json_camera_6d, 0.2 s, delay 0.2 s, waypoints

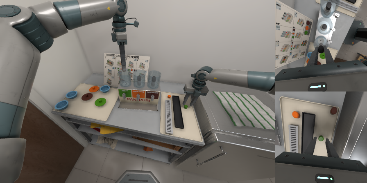R 374 92 688, 0 74 67, 98 13 -15, 41. L -89 -183 574, 0 74 67, 24 65 -72, 25. Base. Head 2 42. Camera 581, 0 -74 -67
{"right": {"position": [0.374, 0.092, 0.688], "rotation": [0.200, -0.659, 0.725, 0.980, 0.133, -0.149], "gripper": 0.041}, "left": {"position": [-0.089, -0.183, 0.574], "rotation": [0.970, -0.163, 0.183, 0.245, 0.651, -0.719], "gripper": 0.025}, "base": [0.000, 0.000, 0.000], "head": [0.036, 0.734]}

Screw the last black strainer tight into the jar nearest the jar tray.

{"right": {"position": [0.374, 0.092, 0.688], "rotation": [0.208, -0.659, 0.723, 0.978, 0.142, -0.151], "gripper": 0.041}, "left": {"position": [-0.089, -0.176, 0.580], "rotation": [0.972, -0.157, 0.177, 0.237, 0.656, -0.717], "gripper": 0.019}, "base": [0.000, 0.000, 0.000], "head": [0.036, 0.734]}
